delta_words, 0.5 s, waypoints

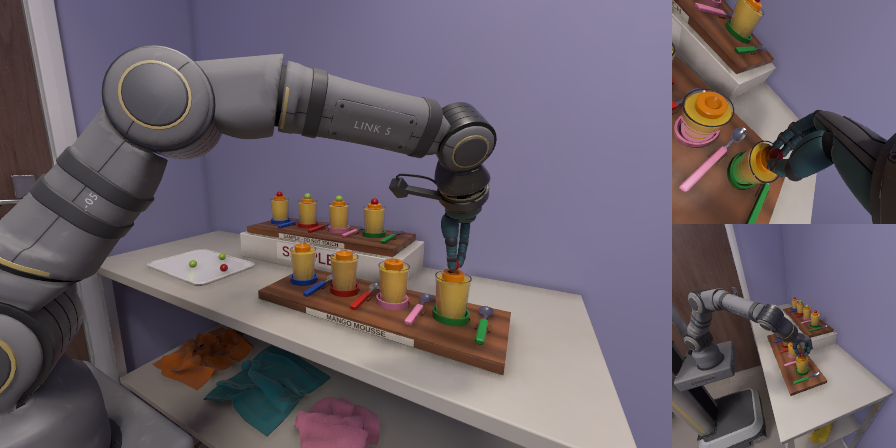R 191 165 479, 0 100 0, 52 0 85, 12, tips 13 25 104, 20 50 105, 5 49 105. Base. Camera 283, 0 21 98, 100 0 0

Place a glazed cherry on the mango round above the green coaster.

R down 6 ccw 1 close 12t500504499i500497499m500497499 B500500500
